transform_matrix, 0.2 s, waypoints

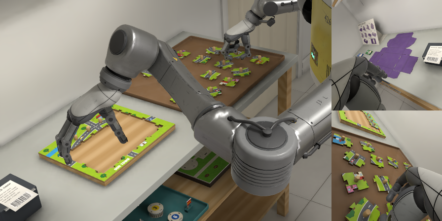R 229 -594 853, 4 0 -100, 100 1 4, 14, tips 16 29 122, 18 73 123, 7 47 80, -11 43 71. L 694 222 1112, -1 0 -100, -97 -26 1, 104, tips 9 10 133, 25 -112 135, 6 -113 135, -11 -113 131. Base. Camera 569 1200 1764, -3 -85 -52, -99 9 -10
right matrix: -0.013 0.999 0.041 0.229 1.000 0.013 0.005 -0.594 0.004 0.042 -0.999 0.853; gripper: 0.014; thumb: 0.016 0.029 0.122; index: 0.018 0.073 0.123; middle: 0.007 0.047 0.080; ring: -0.011 0.043 0.071
left matrix: 0.259 -0.966 -0.006 0.694 -0.966 -0.259 -0.001 0.222 -0.001 0.006 -1.000 1.112; gripper: 0.104; thumb: 0.009 0.010 0.133; index: 0.025 -0.112 0.135; middle: 0.006 -0.113 0.135; ring: -0.011 -0.113 0.131
base: 0.000 0.000 0.000

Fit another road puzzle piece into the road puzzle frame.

right matrix: 0.123 0.992 0.028 0.180 0.992 -0.122 -0.013 -0.620 -0.010 0.029 -1.000 0.851
left matrix: 0.259 -0.966 -0.006 0.694 -0.966 -0.259 0.000 0.222 -0.001 0.006 -1.000 1.112
